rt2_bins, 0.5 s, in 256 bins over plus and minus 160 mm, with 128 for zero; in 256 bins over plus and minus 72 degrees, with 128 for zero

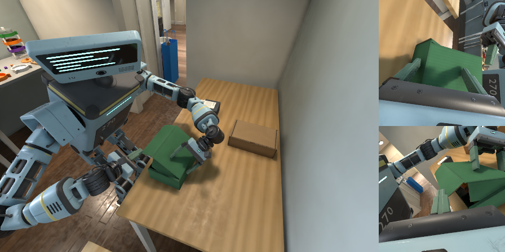R 371 -133 181, 8 97 -23, 92 -16 -36, 0. L 536 -61 105, -52 -65 -56, -74 1 67, 101. Base. Camera 778 -484 780, -32 67 -67, 90 43 1

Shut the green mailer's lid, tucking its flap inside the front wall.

0 132 171 117 129 124 123 255 127 128 128 128 128 128 22 128 128 128
